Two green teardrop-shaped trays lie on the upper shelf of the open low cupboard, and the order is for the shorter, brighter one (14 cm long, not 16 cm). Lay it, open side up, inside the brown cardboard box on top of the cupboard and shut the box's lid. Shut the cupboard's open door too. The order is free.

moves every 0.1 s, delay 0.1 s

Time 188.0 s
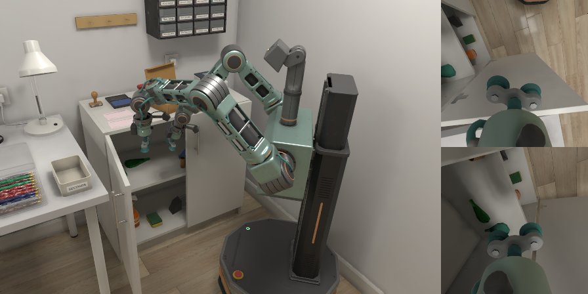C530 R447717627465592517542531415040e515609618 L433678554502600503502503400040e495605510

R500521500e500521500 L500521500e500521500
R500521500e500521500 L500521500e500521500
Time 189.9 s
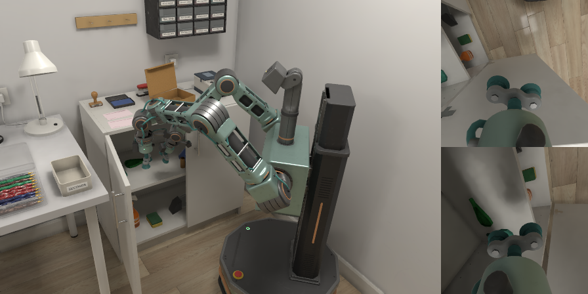C530 R432738638458586530543548424040e506635619 L433695554502600503502503400040e495622511

R456515533516496507500e473539500
R456515534516496507500e474542502
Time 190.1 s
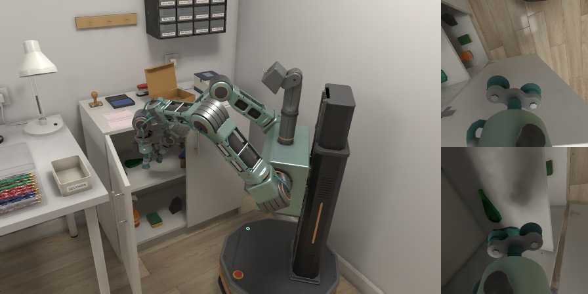C530 R423741645454580538543558431040e501643620 L433694554501600503502503400040e495622511

R455515534516496508500e475545506
R456516534516496508500e477548505
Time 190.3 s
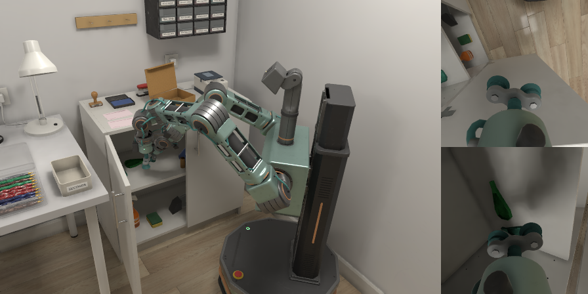C530 R413744651449573545542567439040e495652621 L433694554501600503502503400040e495622511

R456516534516496508500
R456515533516496507500
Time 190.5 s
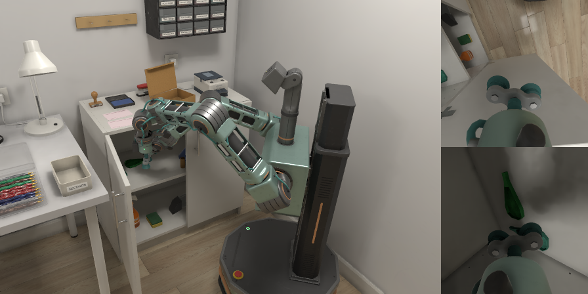C530 R404748659444565551540576448040e491663622 L433694554501600503502503400040e495622511

R457515532516496507500
R460514530514497507500
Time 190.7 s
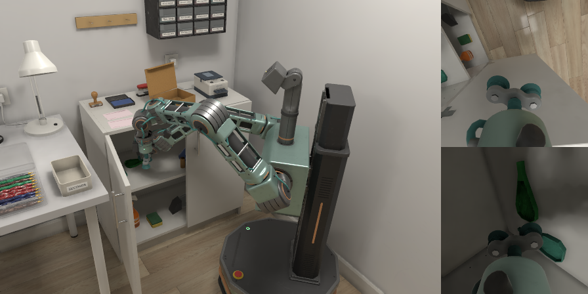C530 R397750664441558555538581455040e489669622 L433695554501600503502503400040e495622511

R470511523511497506500
R481507515508498504500
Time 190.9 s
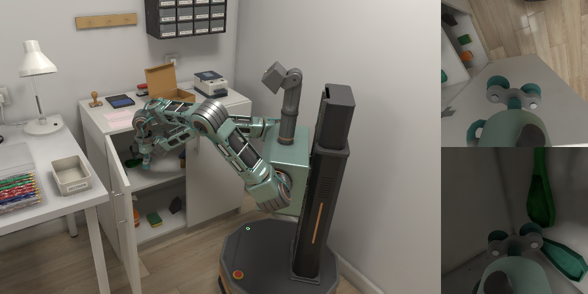C530 R388754671437549560535587465040e486689625 L433695554502600503502503400040e495622511

R491502507
hold
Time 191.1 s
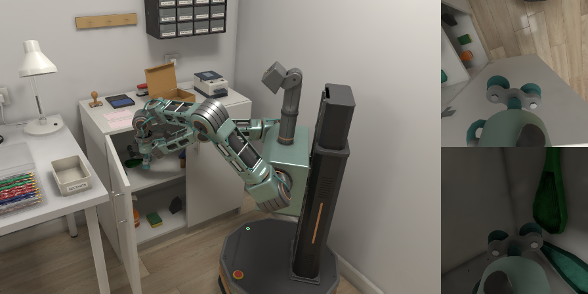C530 R386754672436546561534589468040e486692625 L433695554502600503502503400040e495622511

hold
hold
R497507502500499500500
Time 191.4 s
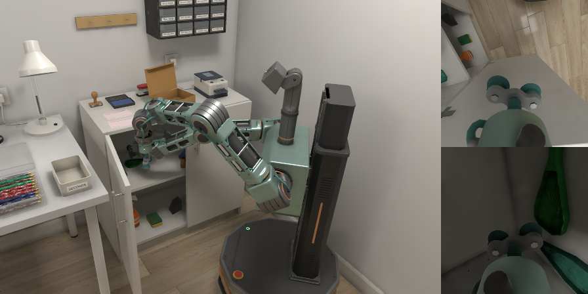C530 R386754672435546561534589469040e486694625 L433694554502600503502503400040e495622511

R495514504
R496521505500499500500
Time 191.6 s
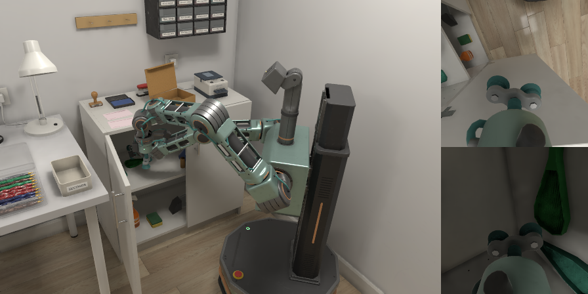C530 R385756673435546560534589469040e487699627 L433694554502600503502503400040e495622511

R496521504
R498517502
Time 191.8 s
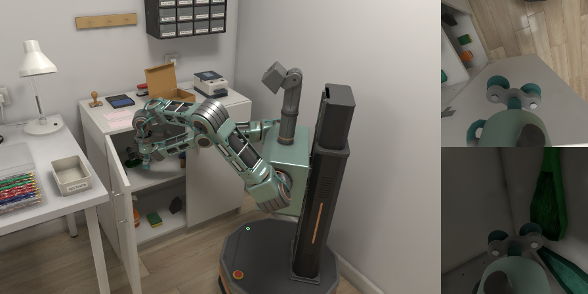C530 R384759674435546560534589469040e487702627 L433695554502600503502503400040e495622511

R500512500
R505506496498503499500
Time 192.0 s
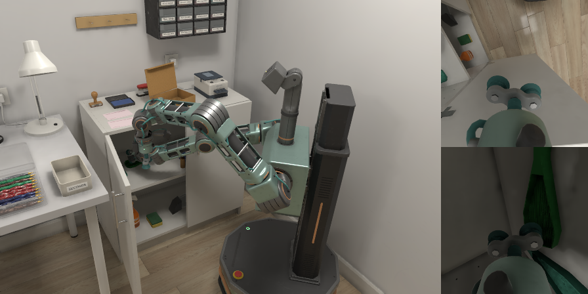C530 R384764674435546560534589469040e489711629 L433695554502600503502503400040e495622511

R510502492496506496500
R516500485493510494500
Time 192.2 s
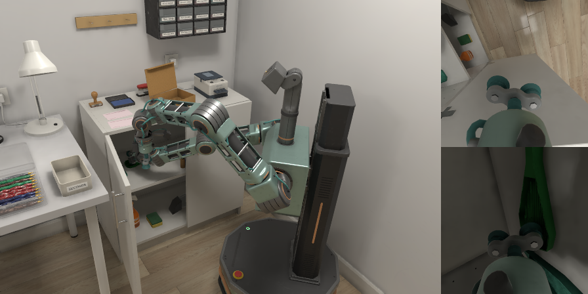C530 R385765673437548561535588467040e488709627 L433695554502600503502503400040e495622511

R521502481491513492500
R523503479489514491500
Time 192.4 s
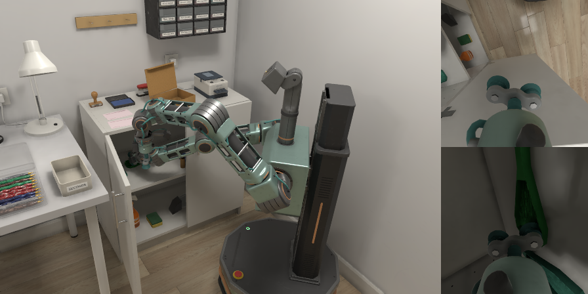C530 R389765670444554563536584459040e487704624 L433695554502600503502503400040e495622511

R524503480489515492500
R525502480489515492500
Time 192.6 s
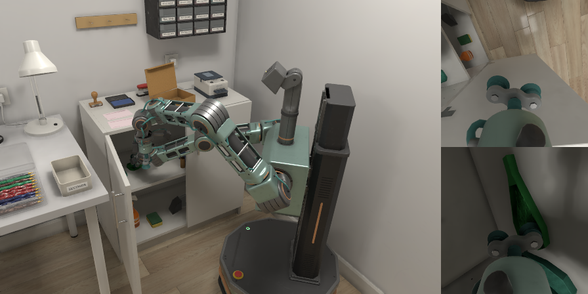C530 R392766666451560563536580452040e487702623 L433695554502600503502503400040e495622511

R525503479488515493500
R526503478487515493500
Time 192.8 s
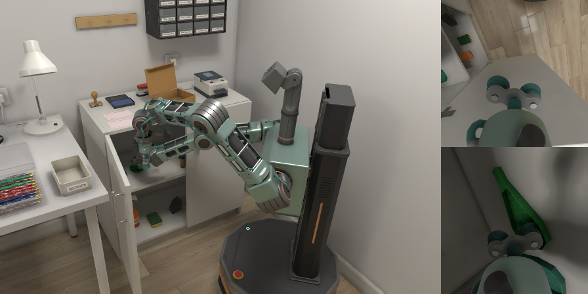C530 R397766662462568563535574442040e487699621 L433695554502600503502503400040e495622511

R526503479487514494500
R525503481488514495500
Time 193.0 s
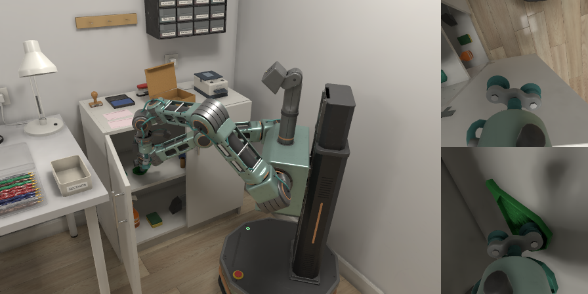C530 R403767658471575560531566432040e487695619 L433695554502600503502503400040e495622511

R524503482489513495500
R523503483489512496500
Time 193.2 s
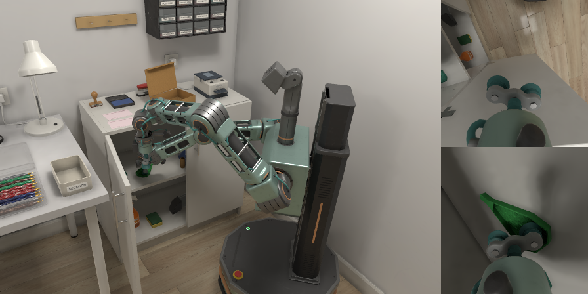C530 R409768653482582554525557422040e486690619 L433695554502600503502503400040e495622511

R521502484490511497500
R516499487491509498500
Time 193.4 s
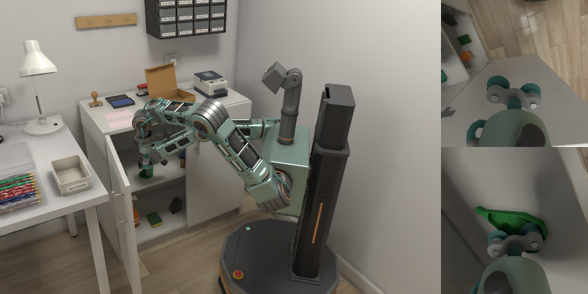C530 R414768649488586549520551416040e487686621 L433695554502600503502503400040e495622511

R511496491494507498500
R506493496496504499500
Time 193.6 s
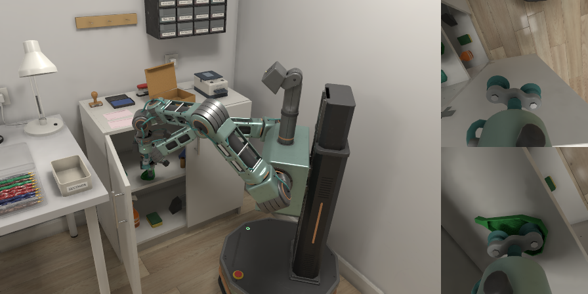C530 R416768647491588546516547413040e487684621 L433695554502600503502503400040e495622511

R501492499
hold
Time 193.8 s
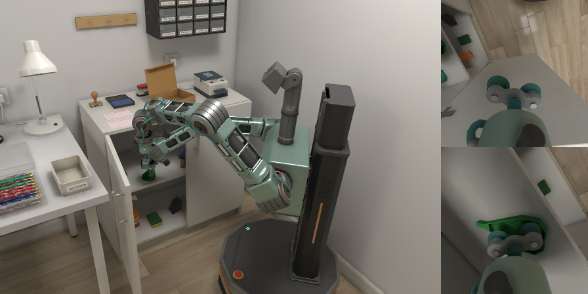C530 R418767646493590543513544411040e487681623 L433695554502600503502503400040e495622511

hold
hold
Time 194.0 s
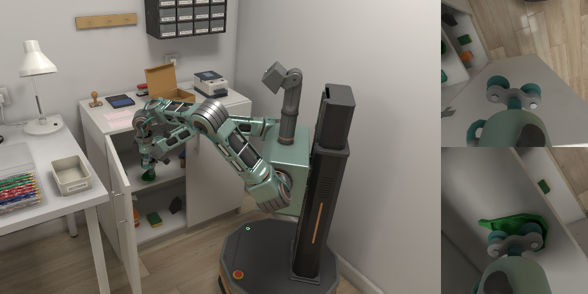C530 R417766646493590543513543411040e487681623 L433695554502600503502503400040e495622511

R499501501498502500500
R498503501494505499500
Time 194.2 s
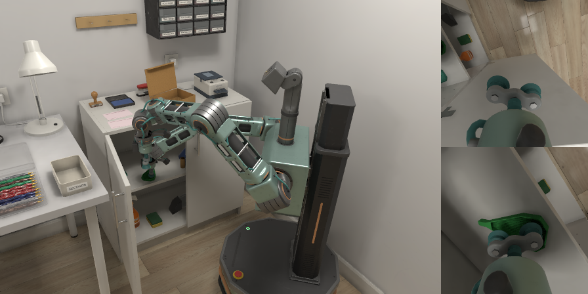C530 R417766646493590543513543411040e487681623 L433695554502600503502503400040e495622511

R496506502490508499500e498519511
R495508502488511499500e498523510
